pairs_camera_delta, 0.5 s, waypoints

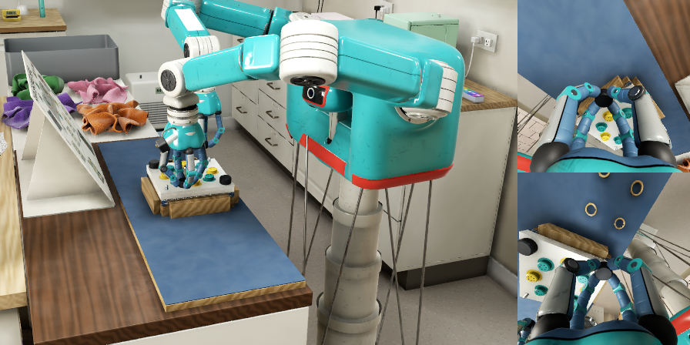R -130 -70 1576, -2 92 39, 100 3 -1, 18, tips 0 -16 122, 16 0 122, 0 16 122, -16 0 122. L -150 16 1366, -2 92 39, -91 14 -39, 18, tips 0 16 122, 16 0 122, 0 -16 122, -16 0 122. Base. Camera 656, 3 -92 -39

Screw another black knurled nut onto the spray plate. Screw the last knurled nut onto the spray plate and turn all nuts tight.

R: position x=+16 y=+8 z=-18 rotation rx=-0.2 ry=-7.9 rz=-3.2 grip=-15 thumb thumb_x=+0 thumb_y=+11 thumb_z=-6 index index_x=-14 index_y=+0 index_z=-7 middle middle_x=+0 middle_y=-16 middle_z=-8 ring ring_x=+14 ring_y=+0 ring_z=-7 | L: position x=-40 y=-18 z=+36 rotation rx=+0.4 ry=-15.0 rz=-6.4 grip=-15 thumb thumb_x=+0 thumb_y=-10 thumb_z=-5 index index_x=-14 index_y=+0 index_z=-7 middle middle_x=+0 middle_y=+15 middle_z=-8 ring ring_x=+15 ring_y=+0 ring_z=-8 | base forward=+0 left=+0 turn_left=+0.0
